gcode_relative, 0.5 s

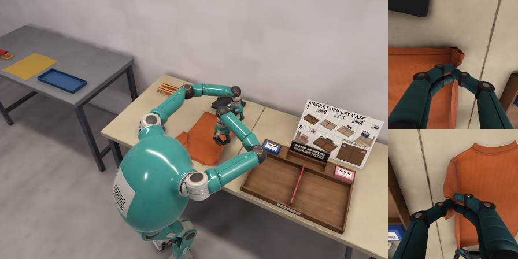R 430 35 921, 2 -3 -100, -47 88 -4, 0, tips 0 -8 144, 12 8 145, -12 7 145. L 666 176 862, 7 -13 -99, 47 -87 15, 0, tips 0 6 144, 12 -6 146, -12 -6 146. Base. Camera -316 -837 2176, 38 60 -71, 84 -54 -1

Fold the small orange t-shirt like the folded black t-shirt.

T1 G91 G1 X-19.8 Y37.3 Z3.1 A-4.7 B-2.8 C0.1 S0.1
T1 M100 (thumb) 0.0 1.1 -0.3
T2 G91 G1 X-8.5 Y16.5 Z0.9 A-4.2 B-2.5 C0.2 S0.3
